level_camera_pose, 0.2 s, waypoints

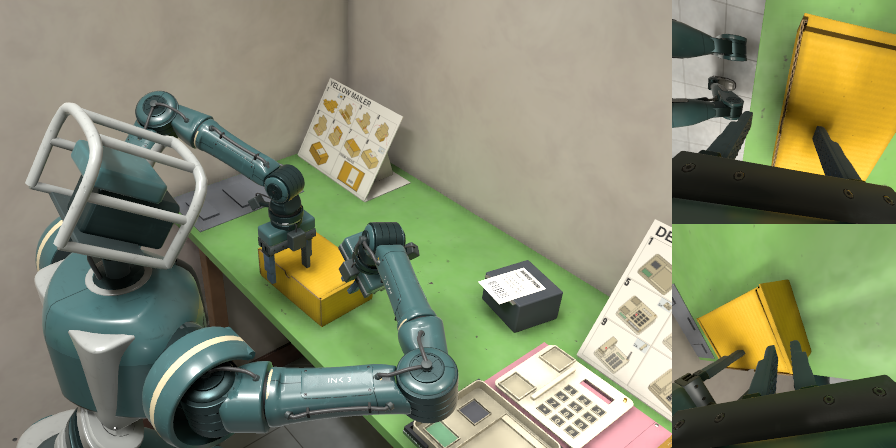R 27 889 1071, -26 85 47, 45 53 -72, 17. L -101 910 1142, 0 100 0, 80 0 60, 76. Base. Camera 1816, 0 57 82, 100 0 0
R507722518474585547545553428017 L475728535500600500580500560076 B500500500

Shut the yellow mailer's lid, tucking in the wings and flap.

R509717517483583554533556424034 L475724536500600499580501560036 B499500500
